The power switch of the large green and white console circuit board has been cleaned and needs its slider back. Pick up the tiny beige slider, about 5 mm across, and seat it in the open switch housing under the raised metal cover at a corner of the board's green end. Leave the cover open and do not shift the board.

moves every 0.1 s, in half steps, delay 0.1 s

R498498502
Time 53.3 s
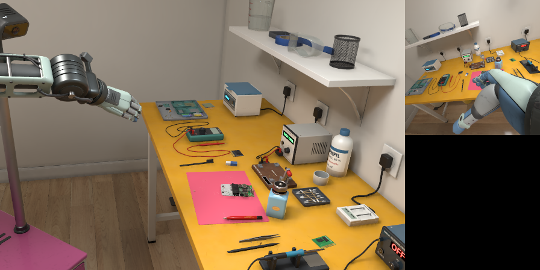C524 R450598506486558580598517505080t513490603i518589604m503590605r489590602l476588586e340564414

Rm500499500
Ri498500500m500484499r500491501l500498501
Ri496500500m500463488r500464495l502480506
Ri496500500m501452468r502446473l505455497
Ri497500500m502463463r502455456l506448474
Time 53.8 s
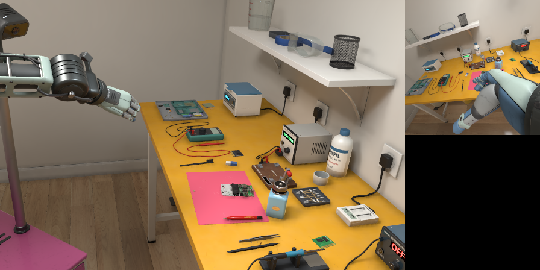C524 R450597506486558580598517505078t513490603i516589604m503573604r489578603l477583588e340564414

Rm502483472l504466460
Rr501496480l502488467
Rm500499494l500499487
Rt500501500m500500496r500501495l500501495
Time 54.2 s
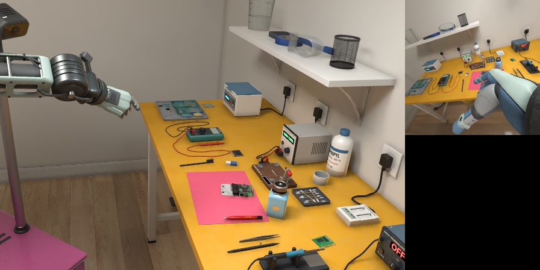C524 R450597506486558580598517505060t513489603i513589604m505537567r491533560l482532555e340564414

R503500504497506504500t500508501i500492501
R509500507491514511500t500511498i500489497
R518502512485524520500t500514492i500487493
R524502517479532527500t500513487i500488487
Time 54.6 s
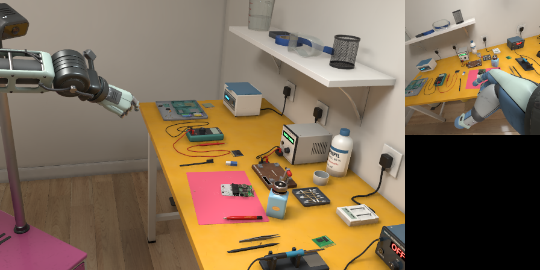C524 R451598506488560579598521499050t513496604i513581605m505537563r492534556l482533550e339563418

R529506518478538529500t500510488i500490489
R528508516478540529500t500511493i500490494
R528510516480544529500t501510497i501490498
R529512518481544527500t501513499i501488500
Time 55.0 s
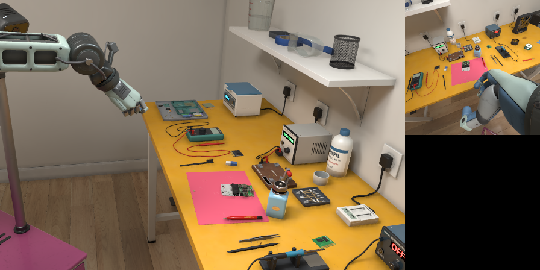C524 R458600509495572570585540465025t513513591i513565592m505537563r492534555l482533550e343560434

R527516519481544527500i501489500
R529520518481546527500i501495500
R528522516483548522500i501497500
R528526516485548520500t500499500i500498499
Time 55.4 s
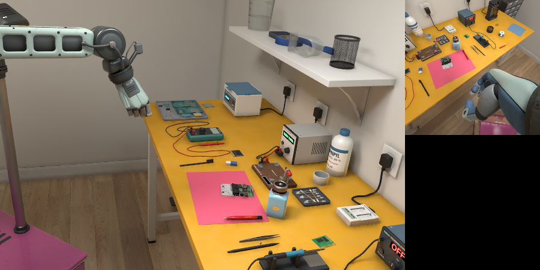C524 R465604513502580560559547434009t514524590i515554592m505537563r492534555l482533550e355558445

R527528519485550520500t500501498i501491496m500500498r500500499l500500499
R527532519485550520500t500499500i500499500m500500499r500500501l500499500
R526534517486550518500t501505498i501495498r500500499
R528536516488550516500t502514495i502490495m500500498r500500498l501500498
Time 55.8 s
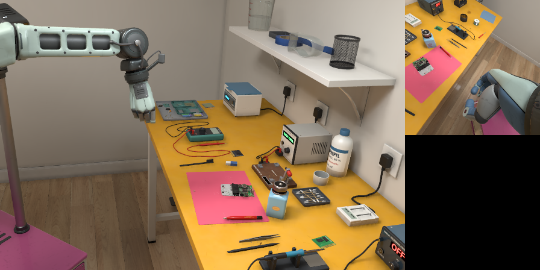C524 R471611516510588547523544413006t514524589i515550590m505537561r492534555l482533550e371559455

R528540516490552513500t500501501i499503501m500500501r501500500l501500500
R528544516490554513500r500500501
R526546517491554511500i498509504e563524552
R528548516491552509500l500500501
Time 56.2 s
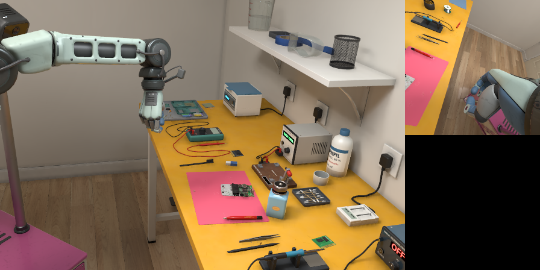C524 R477619518516592536488538408001t515529589i515549590m505537562r492534555l482533549e386563464

R529552518491552507500
R531558518491554507500
R539568523487548512500
R552580529483540520500
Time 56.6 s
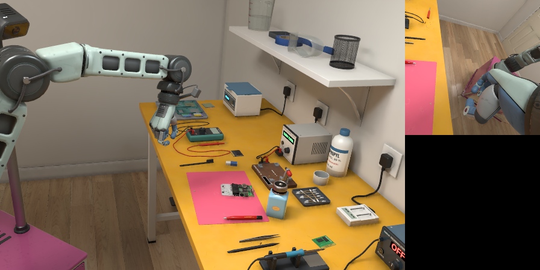C524 R484631522522595522450530419006t514526590i515553592m505537562r492534556l482533550e399570475

R555580531481528527500
R548566528483512526500e588586573
R535548522487504522500e563574562
R522534517490500515500
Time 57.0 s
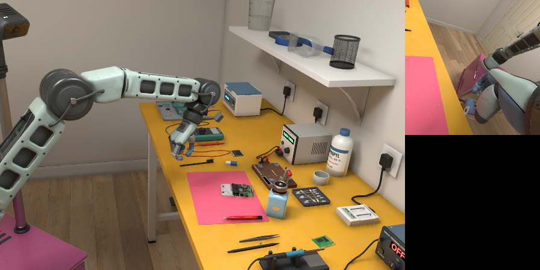C524 R496649528506600504430507429006t514526590i515553592m505537562r492534556l482533550e420586490

R513516508493500509500
hold
hold
hold
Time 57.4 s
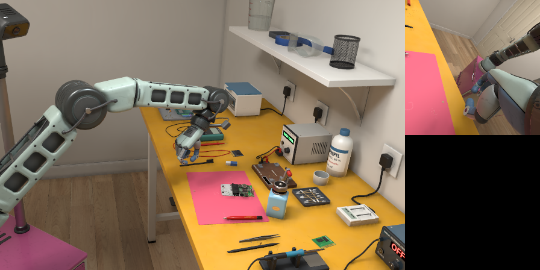C524 R498652530500600499430499429006t514526590i515553592m505537562r492534556l482533550e427595496

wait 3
R496496499
R496494499
hold
hold
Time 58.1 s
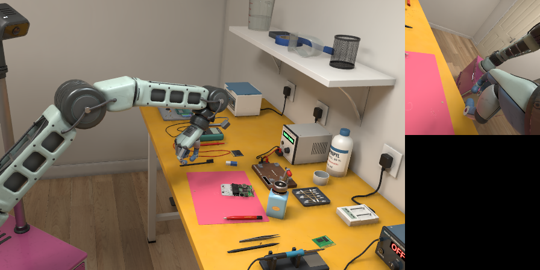C524 R498652530500600499430500429006t514526590i515553592m505537562r492534556l482533550e426594496

hold
R502514498e499504508
R507534495e500510518
R511554494e506516517
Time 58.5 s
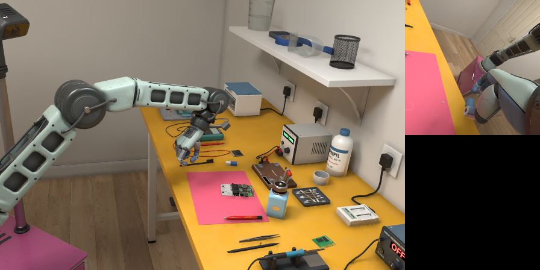C524 R498653529500600500430500429006t514526590i515553592m505537562r492534556l482533550e426595497

R515562492
R513560492502502500500
R511546494
R507530495
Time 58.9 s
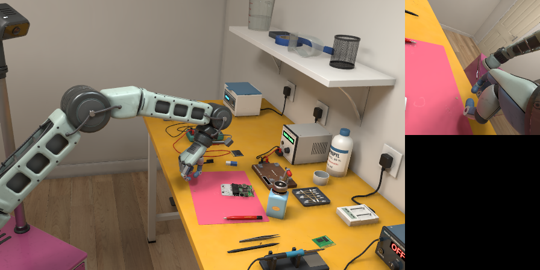C524 R502667528500600500429500429006t514526590i515553592m505537562r492534556l482533550e429599499

R503518496
R500506498
hold
hold
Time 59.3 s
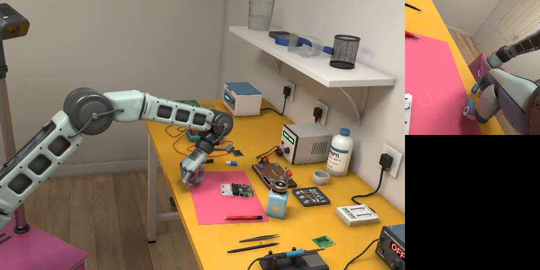C524 R503671528500600500429500429006t514526590i515553592m505537562r492534556l482533550e430600500

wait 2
R505510491500500498500
R510522485500502498500
R506516487
hold
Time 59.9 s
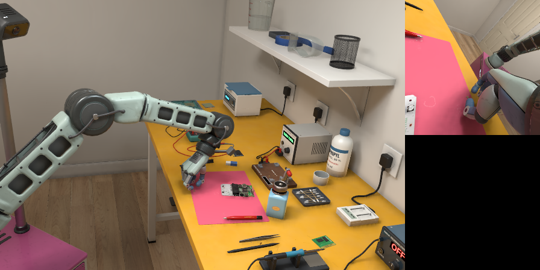C524 R504673527501600500429501430006t514526590i515553592m505537562r492534556l482533550e431601500

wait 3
R498500498
R498502498
R498502500
R498502500
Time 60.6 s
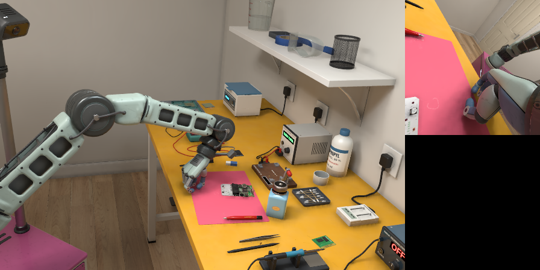C524 R505675525501600500429501430006t514526590i515553592m505537562r492534556l482533550e432601500

hold
hold
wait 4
R498500500
hold
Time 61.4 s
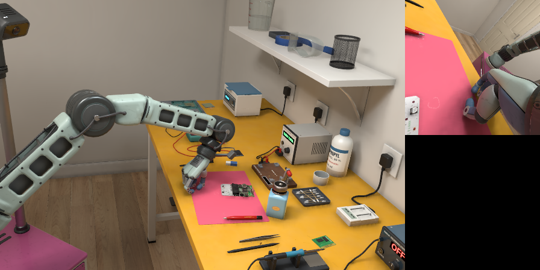C524 R505676526501600500429501430006t514526590i515553592m505537562r492534556l482533550e432602500

R498498498
R498496498
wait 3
R498500500
hold
hold
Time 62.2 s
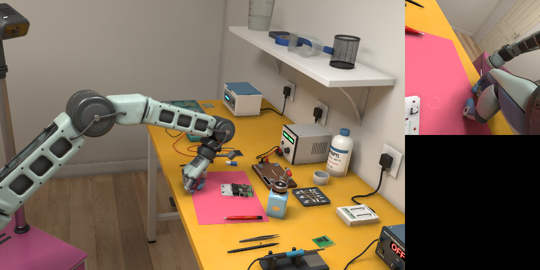C524 R505676525501600500429501430006t514526590i515553592m505537562r492534556l482533550e432602500

hold
hold
hold
hold
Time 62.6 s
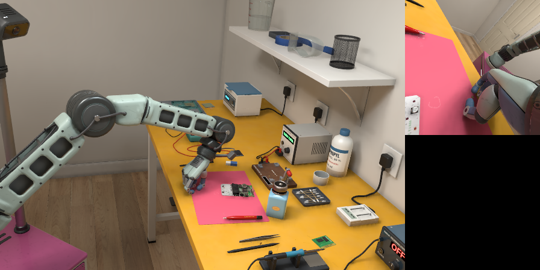C524 R505676526501600500429501430006t514526590i515553591m505537562r492534556l482533550e432602500

hold
hold
hold
Ri500500501
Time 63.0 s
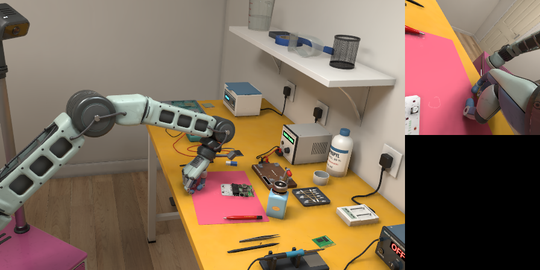C524 R505676526501600500429501430006t514526590i515553591m505537562r492534556l482533550e432602500

hold
hold
hold
R498500498
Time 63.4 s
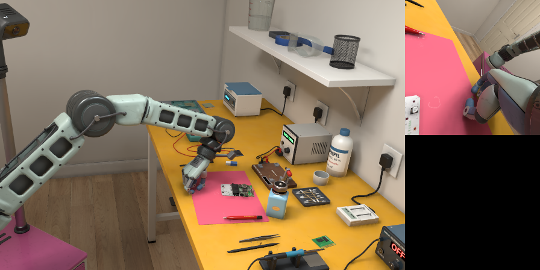C524 R505676526501600500429501430006t514525590i515553592m505537562r492534556l482533550e432602500

hold
hold
hold
hold
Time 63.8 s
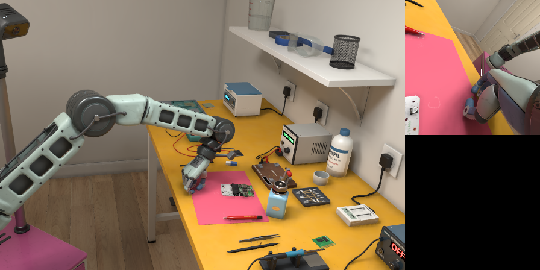C524 R505676525501600500429501430006t514525590i515552592m505537562r492534556l482533550e432602500

hold
hold
hold
Ri499501501
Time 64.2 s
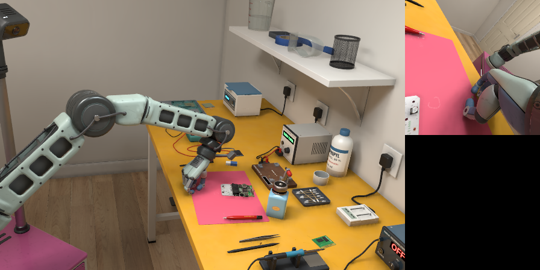C524 R505676525501600500429501430006t514525590i515552592m505537562r492534556l482533550e432602500

hold
hold
hold
R496496499i499502501
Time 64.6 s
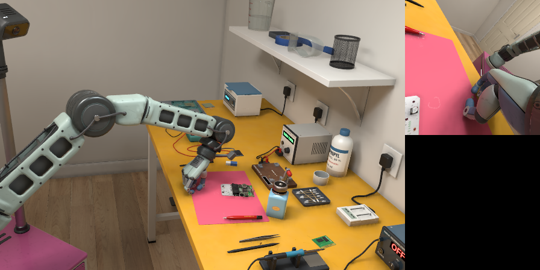C524 R505676525501600500429501430006t514525590i515552592m505537562r492534556l482533550e432602500

R494492499
R494492499
Ri500500499
Ri500499499
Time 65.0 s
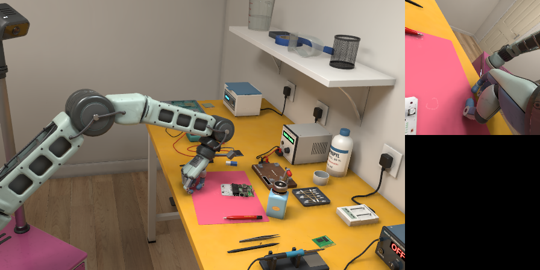C524 R504675525501600500429500430007t514525590i514554593m505537562r492534556l482533550e431601500

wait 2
R498498500
R498500500
R498502500
R498502500
hold
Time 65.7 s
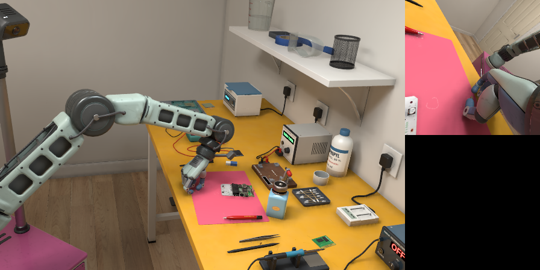C524 R504676525501600500429501430007t514525590i515553592m505537562r492534556l482533550e431601500

hold
Ri500499500
hold
hold
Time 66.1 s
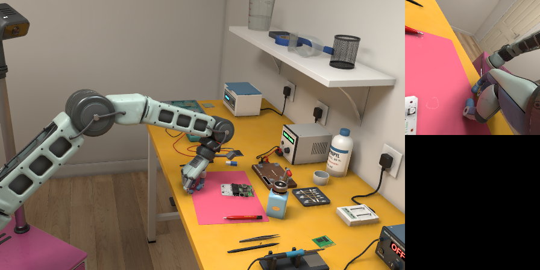C524 R504676525501600500429501430007t514525590i515553591m505537562r492534556l482533550e431601500

hold
Rt500504500i500495500
hold
hold
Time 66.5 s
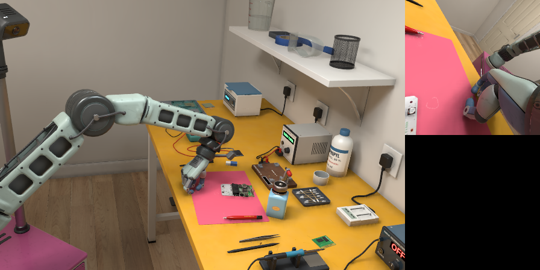C524 R504676525501600500429501430004t514527591i515551591m505537562r492534556l482533550e431601500

Rt500503500i500495500
R498498498
Rt500503500i500495500
Rt500503500i500496500
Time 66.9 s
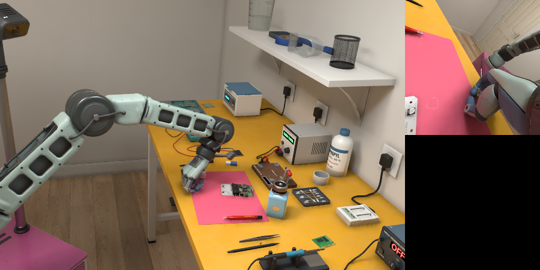C524 R504676525501600500429501430000t514530591i516546592m505537562r492534556l482533550e431601500

Rt500504500
Rt500501499i500499499
R498500500t501503497i501496497m500500498r500500498l500500498
Rm500500497
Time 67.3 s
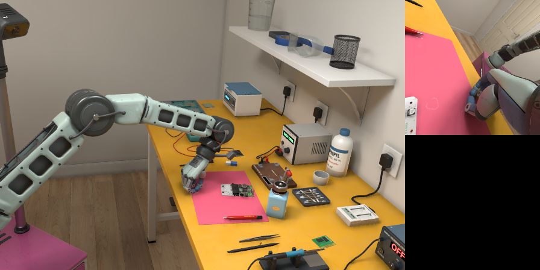C524 R504676525501600500429501430000t514531591i516545592m505537562r492534556l482533550e431601500

Rt501504498i501495498r500500497l501500498
Rm500500497l501500498
Rm500500497r500500498
Rr500500498l500500498
